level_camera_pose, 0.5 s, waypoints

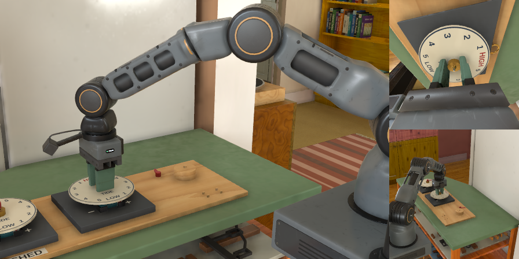R -190 452 963, 0 100 0, -58 0 82, 25. Base. Camera 523, 1 33 95, 100 -2 0
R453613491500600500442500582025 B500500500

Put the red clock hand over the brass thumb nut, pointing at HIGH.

R453613491500600500443500582036
